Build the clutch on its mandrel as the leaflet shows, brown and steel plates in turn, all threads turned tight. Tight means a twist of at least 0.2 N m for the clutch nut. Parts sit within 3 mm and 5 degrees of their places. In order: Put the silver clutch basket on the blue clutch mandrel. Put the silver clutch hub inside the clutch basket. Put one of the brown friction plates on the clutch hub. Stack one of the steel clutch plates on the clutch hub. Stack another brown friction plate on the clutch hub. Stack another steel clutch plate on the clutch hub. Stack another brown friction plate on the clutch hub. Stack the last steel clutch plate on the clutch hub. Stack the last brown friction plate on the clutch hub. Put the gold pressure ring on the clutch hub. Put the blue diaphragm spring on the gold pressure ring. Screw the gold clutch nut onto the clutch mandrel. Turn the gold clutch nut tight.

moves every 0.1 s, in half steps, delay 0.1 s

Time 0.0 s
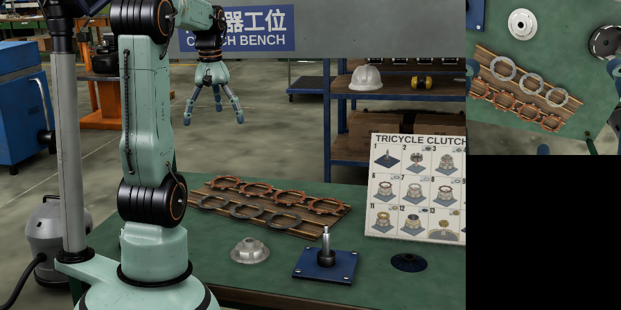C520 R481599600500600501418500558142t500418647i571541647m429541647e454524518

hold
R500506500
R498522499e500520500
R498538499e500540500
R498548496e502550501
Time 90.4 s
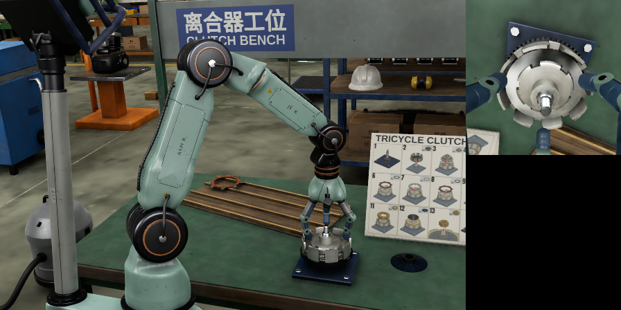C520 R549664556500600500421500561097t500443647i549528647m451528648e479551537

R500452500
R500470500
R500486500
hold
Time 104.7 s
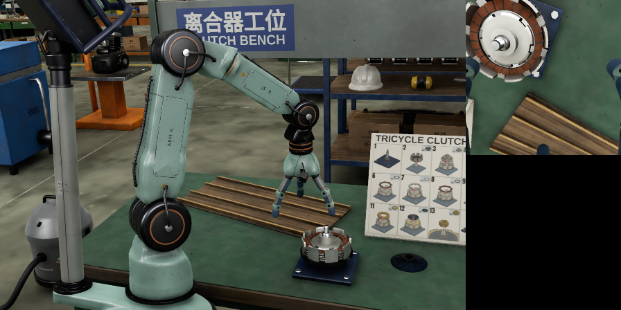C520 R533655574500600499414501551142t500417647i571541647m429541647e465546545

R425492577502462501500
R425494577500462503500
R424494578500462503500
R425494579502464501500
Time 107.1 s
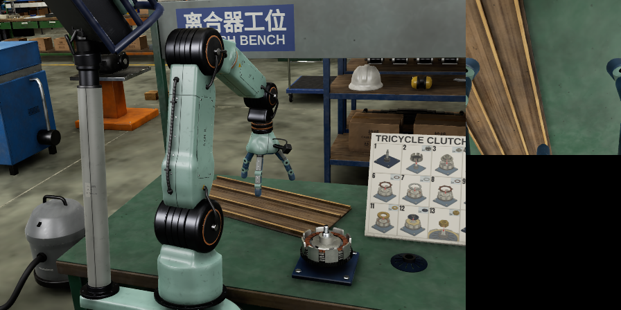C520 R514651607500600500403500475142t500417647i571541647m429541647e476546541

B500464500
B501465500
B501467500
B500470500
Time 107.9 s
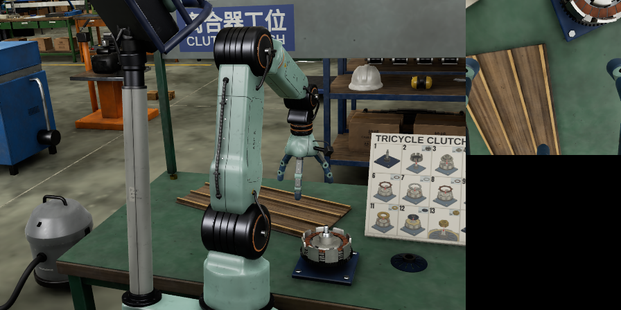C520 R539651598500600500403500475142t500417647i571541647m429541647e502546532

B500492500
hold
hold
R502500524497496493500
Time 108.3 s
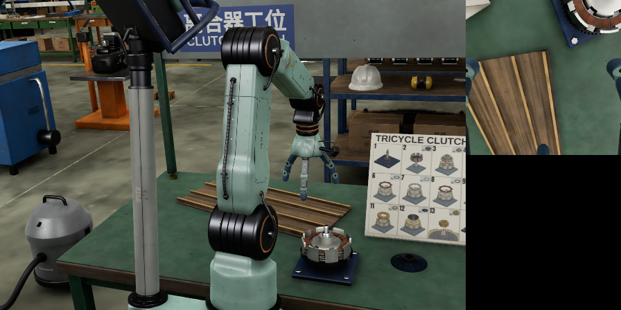C520 R541651597500600500403500475142t500417647i571541647m429541647e505546530

R512502548494494488500
R519504576492492484500
R525504595493490483500
R531504604491488481500
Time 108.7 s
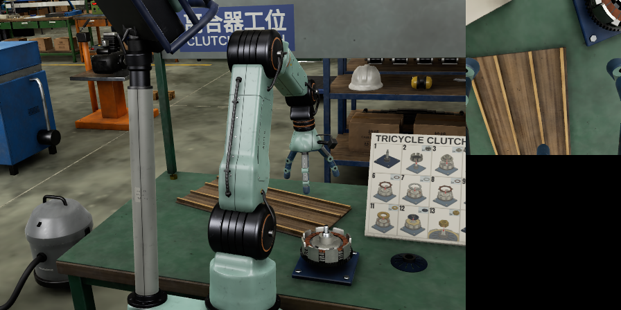C520 R544652609509599495405507470142t500417647i571541647m429541647e508549539

R537504606491488479500
R541506604490488476500
R546508600490486473500
R553508595490484473500
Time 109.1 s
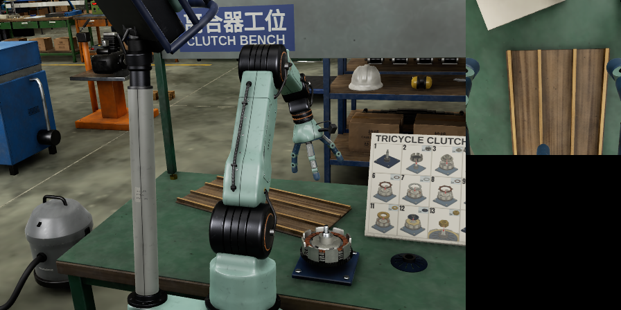C520 R553653632525596489410519460142t500418647i571541647m429541647e513560558

R562510589488484472500
R573512583489484470500
R581512573488482469500
R588514559488482469500
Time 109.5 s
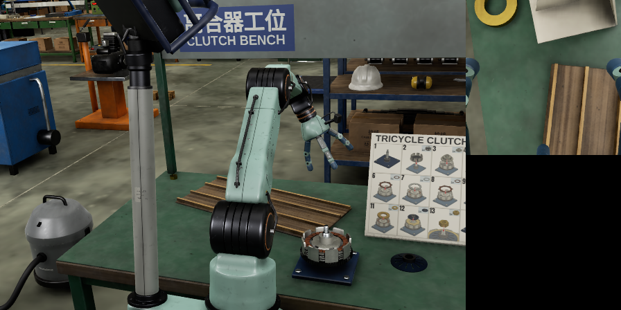C520 R568654650546588484421532448142t500418647i571541647m429541647e516577577

R596516547488482469500
R604516531488482469500
R610516518488482469500
R610516505488484469500
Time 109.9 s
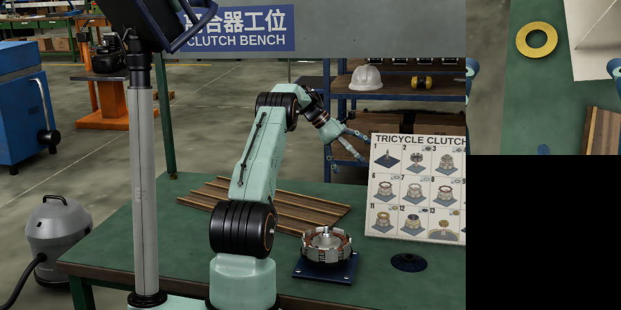C520 R587657659563576483434541436142t500418647i571541647m429541647e521595588

R610516495487484471500
R608516487488484472500
R603516481489484475500
R594514476490486476500
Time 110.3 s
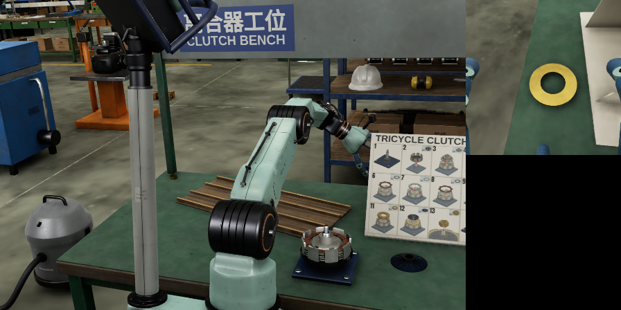C520 R613660658581557485453546425142t500418647i571541647m429541647e529605589

R585514475492488477500
R574510477492488480500
R566508476491490481500
R558508478492492487500
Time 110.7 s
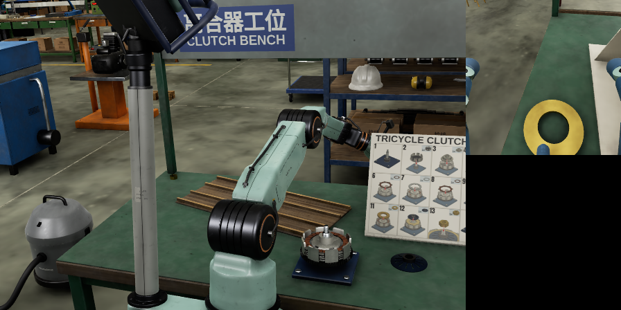C520 R629663654589544489466547419142t500418647i571541647m429541647e536608587

R548508481496494492500
R540506482499496494500
R529504487
R516502495
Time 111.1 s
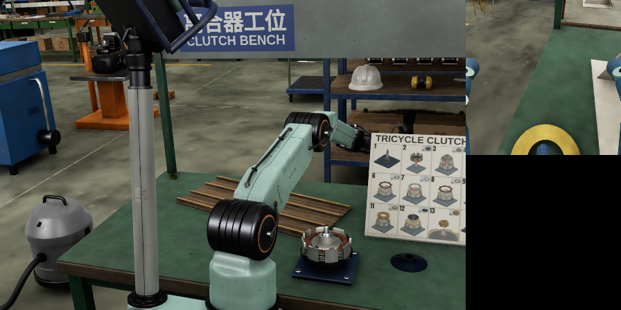C520 R641664649592537491473546416142t500418647i571541647m429541647e540610585

hold
R500500500
hold
R498502499
R496510499
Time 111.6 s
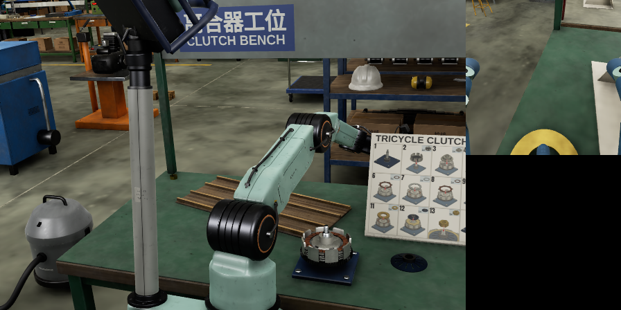C520 R642664649592537492474547416142t500418647i571541647m429541647e541610585

R494518501
R494526501
R493530500
R496524499
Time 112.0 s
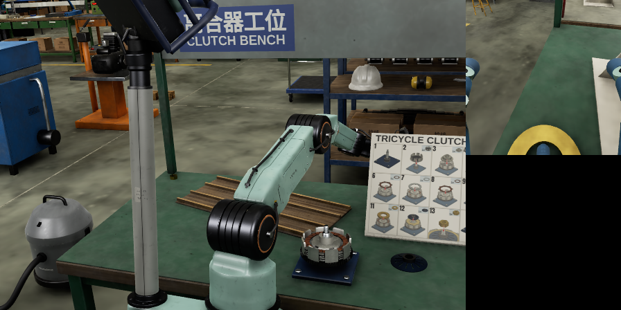C520 R641667649592537492474547416142t500418647i571541647m429541647e541611585

R497516500
R496508502500500503500
R489504505500502507500
R484502508500502510500
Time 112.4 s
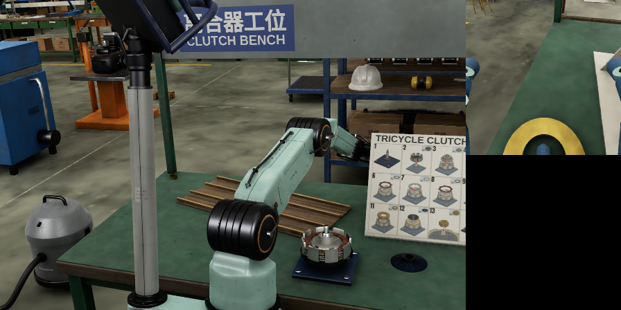C520 R640672649592538492473546416142t500418647i571541647m429541647e541613586

R480502510501502513500
R475502511503502517500
R468504514502504521500
R465506514504504522500
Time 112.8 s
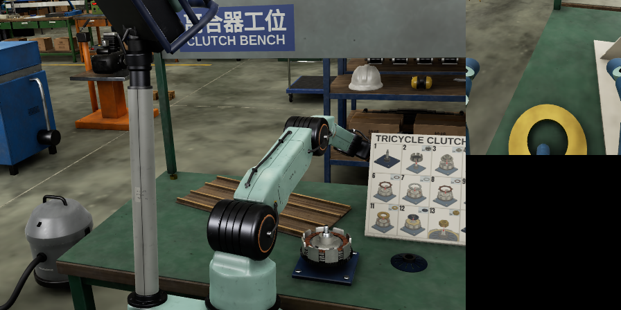C520 R636673651589545490468544416142t500418647i571541647m429541647e540612586

R461508514502506524500
R459508512502506524500m498501499
R459508512504506525500
R457508511504506525500m497502498
